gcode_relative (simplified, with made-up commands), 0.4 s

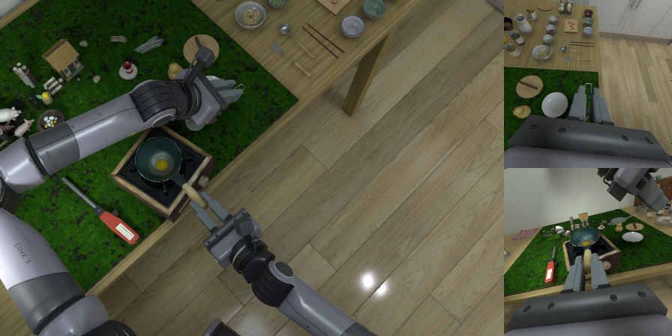R 329 336 120, 15 95 -26, 99 -16 -1, 16. L 528 434 157, 72 -15 -68, -23 -97 -2, 13. Camera 209 116 1058, 24 20 -95, 64 -77 0

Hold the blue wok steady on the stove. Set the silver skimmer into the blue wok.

T1 G91 G1 X0.0 Y0.0 Z0.0 A0.0 B0.0 C0.0 S11.4
T2 G91 G1 X-68.7 Y21.3 Z17.6 A-2.5 B-8.7 C7.6 S9.3
